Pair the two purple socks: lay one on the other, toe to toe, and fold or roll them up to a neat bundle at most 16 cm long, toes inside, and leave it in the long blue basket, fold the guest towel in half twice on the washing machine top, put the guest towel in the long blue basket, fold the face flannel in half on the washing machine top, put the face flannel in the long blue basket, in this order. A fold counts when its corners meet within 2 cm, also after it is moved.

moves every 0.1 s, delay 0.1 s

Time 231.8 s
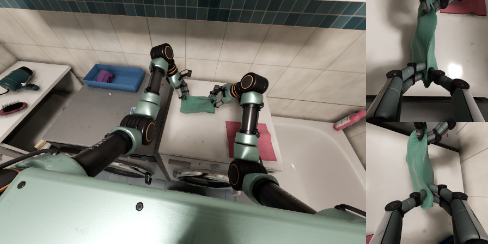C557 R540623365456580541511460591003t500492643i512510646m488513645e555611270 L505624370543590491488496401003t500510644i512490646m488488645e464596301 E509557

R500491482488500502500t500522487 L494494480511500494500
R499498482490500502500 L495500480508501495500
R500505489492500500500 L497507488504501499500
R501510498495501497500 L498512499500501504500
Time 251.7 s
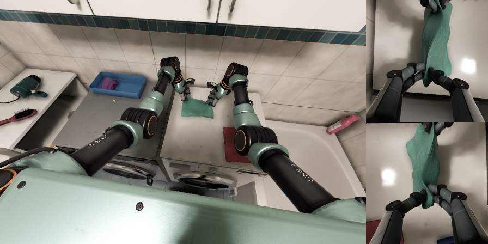C557 R541643376468594509513495599002t500492643i512510647m488513646e558592291 L507643385534594503486508401003t500509644i512490646m488487646e467590306 E509557

R502481497e502478501 L497480499e499478502
R502479497e502478501 L497479499e499476502
R503479498e502477502 L497479499e499476503
R503480498e502478502 L497479499e499477503
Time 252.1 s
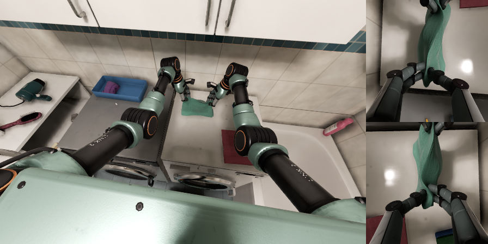C557 R541643376468594509513495599002t500492643i512510647m488513646e558593291 L507643385534594503486508401003t500509644i512490646m488487646e467590306 E509557

R503481498e502479502 L497479499e499478502
R503481497e502479501 L497479499e499478502
R502480497e502478501 L497479499e499477503
R502482497e502478501 L497481499e499476503
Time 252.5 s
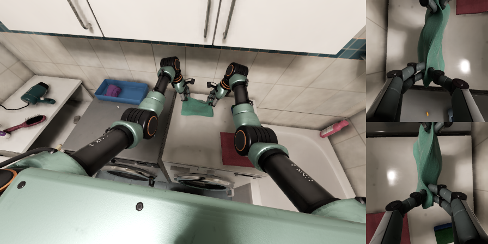C557 R541643376468594509513495599002t500492643i512510647m488513646e558592291 L507643385534594503486508401003t500509644i512490646m488487646e467590305 E509557

R503486498e502477502 L497485499e499476503
R503492498e502484502 L497491500e499482503
Le499491503
hold
